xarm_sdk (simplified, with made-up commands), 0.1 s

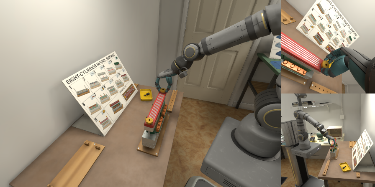R 446 30 172, -1 0 -100, 99 16 -1, 21, tips 13 24 104, 21 57 105, 5 57 105. Base. Camera 151 532 521, 55 -63 -54, -76 -65 -1
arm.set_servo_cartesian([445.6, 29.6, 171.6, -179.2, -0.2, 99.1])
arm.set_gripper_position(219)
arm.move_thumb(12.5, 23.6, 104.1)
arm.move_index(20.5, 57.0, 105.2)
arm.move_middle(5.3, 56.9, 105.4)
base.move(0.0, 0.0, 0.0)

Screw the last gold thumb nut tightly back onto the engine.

arm.set_servo_cartesian([447.2, 29.6, 171.4, -179.7, 0.0, 78.6])
arm.set_gripper_position(62)
arm.move_thumb(14.1, 38.0, 100.0)
arm.move_index(18.8, 48.2, 103.3)
arm.move_middle(5.0, 49.0, 102.8)
base.move(-0.2, -0.2, 0.0)
